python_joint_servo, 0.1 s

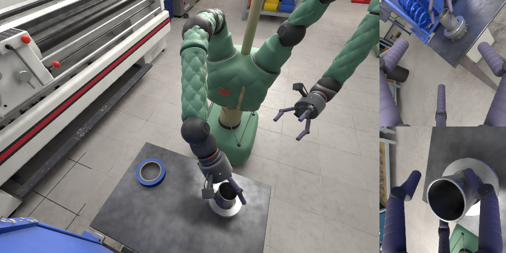R joints -13 74 -4 51 21 42 136, 766 128 101, 26 60 -76, 68 -67 -29, 70. L joints 38 2 39 120 113 62 -16, 489 250 175, 88 -43 -20, -47 -84 -26, 102. Torso joints 8. Camera 976 88 661, -58 -26 -77, -38 92 -2
right.servo_j([-0.219, 1.296, -0.077, 0.886, 0.371, 0.731, 2.375])
right.gripper.move(0.070)
left.servo_j([0.661, 0.026, 0.678, 2.100, 1.980, 1.079, -0.276])
left.gripper.move(0.102)
torso.move(0.008)

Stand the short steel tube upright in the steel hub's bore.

right.servo_j([-0.220, 1.298, -0.078, 0.885, 0.359, 0.733, 2.404])
right.gripper.move(0.096)
